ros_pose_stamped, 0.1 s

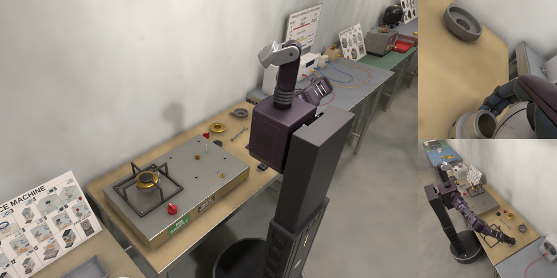R 385 -582 42, 0 0 -100, 96 -27 0, 30, tips 12 17 104, 20 59 105, 5 59 105, -8 33 49, -18 34 44. Base. Camera -375 757 1030, 56 -56 -61, -70 -71 0
pose: {position: {x: 0.3845, y: -0.5825, z: 0.0423}, orientation: {x: 0.796, y: 0.605, z: -0.001, w: 0.001}}
gripper: {position: 0.0301}
thumb: {thumb_x: 0.0124, thumb_y: 0.0166, thumb_z: 0.1042}
index: {index_x: 0.0196, index_y: 0.0592, index_z: 0.1052}
middle: {middle_x: 0.0054, middle_y: 0.0593, middle_z: 0.1052}
ring: {ring_x: -0.0077, ring_y: 0.0334, ring_z: 0.0488}
little: {little_x: -0.0178, little_y: 0.0337, little_z: 0.0440}
base: {forward: 0.0000, left: 0.0000, turn_left: 0.000}

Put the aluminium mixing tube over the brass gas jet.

pose: {position: {x: 0.3843, y: -0.5828, z: 0.0451}, orientation: {x: 0.796, y: 0.605, z: -0.001, w: 0.001}}
gripper: {position: 0.0152}
thumb: {thumb_x: 0.0134, thumb_y: 0.0268, thumb_z: 0.1023}
index: {index_x: 0.0189, index_y: 0.0546, index_z: 0.1042}
middle: {middle_x: 0.0054, middle_y: 0.0547, middle_z: 0.1040}
ring: {ring_x: -0.0088, ring_y: 0.0344, ring_z: 0.0478}
little: {little_x: -0.0178, little_y: 0.0347, little_z: 0.0430}
base: {forward: 0.0000, left: -0.0001, turn_left: 0.000}
